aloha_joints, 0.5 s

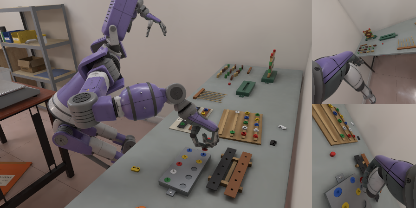R joints 147 105 -107 111 59 -64 20, 426 -562 54, -6 -26 -96, 97 -24 0, 0, tips 17 38 106, 19 52 108, 6 43 69, -10 41 61. L joints 52 100 31 118 103 -94 33, 391 349 309, 0 0 -100, -100 0 0, 96, tips 15 12 123, 21 -106 124, 4 -106 125, -13 -107 122. Torso joints 265. Camera 202 -1178 541, 9 90 -43, 99 -13 -6
[0.913, 1.754, 0.544, 2.057, 1.804, -1.641, 0.576, 1.00, 0.015, 0.012, 0.123, 0.021, -0.106, 0.124, 0.004, -0.106, 0.125, -0.013, -0.107, 0.122, 2.562, 1.837, -1.870, 1.929, 1.035, -1.123, 0.346, 0.00, 0.017, 0.038, 0.106, 0.019, 0.052, 0.108, 0.006, 0.043, 0.069, -0.010, 0.041, 0.061, 0.265]

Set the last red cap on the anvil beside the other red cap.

[0.912, 1.754, 0.544, 2.058, 1.803, -1.641, 0.577, 1.00, 0.015, 0.012, 0.123, 0.021, -0.106, 0.124, 0.004, -0.106, 0.125, -0.013, -0.107, 0.122, 2.523, 1.974, -1.821, 1.877, 1.065, -1.062, 0.149, 0.00, 0.017, 0.040, 0.106, 0.019, 0.049, 0.106, 0.006, 0.043, 0.068, -0.010, 0.041, 0.061, 0.265]
